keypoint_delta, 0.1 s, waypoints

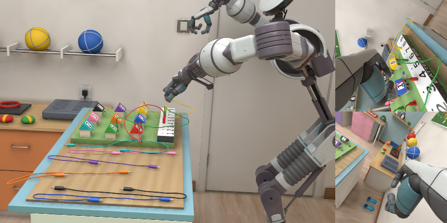R 197 287 2584, 0 100 -1, -99 1 10, 8, tips 24 38 133, 27 78 136, 8 54 93. L 11 512 1915, -64 77 -7, 12 0 -99, 4, tips 25 -41 132, 27 -76 134, 9 -55 91. Base. Camera 688, 1 28 96, 100 -5 0

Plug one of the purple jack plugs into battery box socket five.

R501500500495501500504501500t500501499i500500500m500500499 L499496500502501496501501505t499502501i499497501m500500501 B500500500
